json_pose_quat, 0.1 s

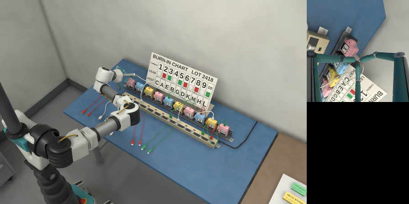R 795 45 893, 74 -1 -67, 67 4 74, 17, tips 0 -15 168, 13 7 167, -13 8 168. Base. Camera -272 -955 2300, 52 40 -75, 57 -82 -4
{"arm": {"position": [0.795, 0.045, 0.893], "rotation": [0.296, 0.637, 0.656, 0.276], "gripper": 0.017, "thumb": [0.000, -0.015, 0.168], "index": [0.013, 0.007, 0.167], "middle": [-0.013, 0.008, 0.168]}, "base": [0.000, 0.000, 0.000]}

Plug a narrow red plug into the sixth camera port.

{"arm": {"position": [0.760, 0.042, 0.916], "rotation": [0.289, 0.637, 0.665, 0.262], "index": [0.013, 0.007, 0.168], "middle": [-0.013, 0.007, 0.168]}}
